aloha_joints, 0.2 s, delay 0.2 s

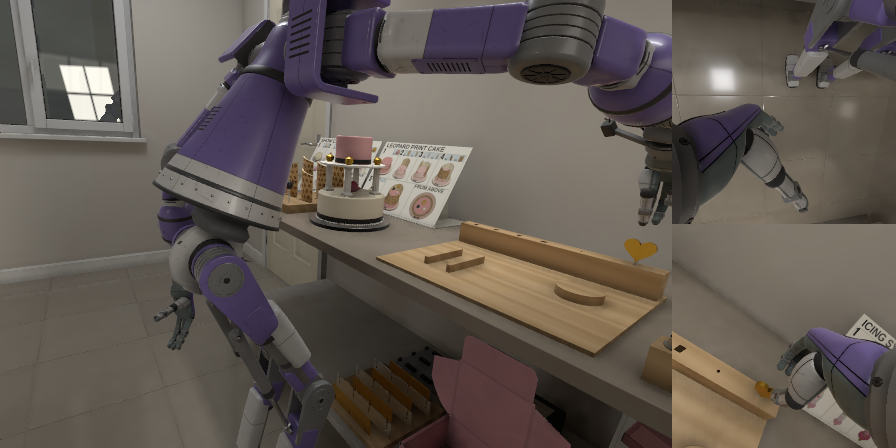R joints 109 74 -99 67 103 -42 -14, 546 -533 959, -1 1 -100, 100 3 -1, 30, tips 15 24 124, 24 69 126, 6 69 125, -10 40 66. L joints -20 18 -3 51 65 -43 -14, -192 225 534, -69 -60 -40, -40 -14 91, 96, tips 15 12 123, 21 -106 124, 4 -106 125, -13 -107 122. Torso joints 460. Base. Camera -339 -745 1079, 56 79 -24, 82 -57 6
[-0.355, 0.312, -0.049, 0.896, 1.138, -0.747, -0.246, 1.00, 0.015, 0.012, 0.123, 0.021, -0.106, 0.124, 0.004, -0.106, 0.125, -0.013, -0.107, 0.122, 1.901, 1.292, -1.736, 1.161, 1.803, -0.730, -0.245, 0.32, 0.015, 0.024, 0.124, 0.024, 0.069, 0.126, 0.006, 0.069, 0.125, -0.010, 0.040, 0.066, 0.460, 0.000, 0.000, 0.000]

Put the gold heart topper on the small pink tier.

[-0.355, 0.311, -0.049, 0.896, 1.138, -0.747, -0.246, 1.00, 0.015, 0.012, 0.123, 0.021, -0.106, 0.124, 0.004, -0.106, 0.125, -0.013, -0.107, 0.122, 1.840, 1.275, -1.732, 1.137, 1.835, -0.673, -0.275, 0.32, 0.015, 0.024, 0.124, 0.024, 0.069, 0.125, 0.006, 0.070, 0.125, -0.010, 0.041, 0.066, 0.460, 0.000, 0.000, 0.000]
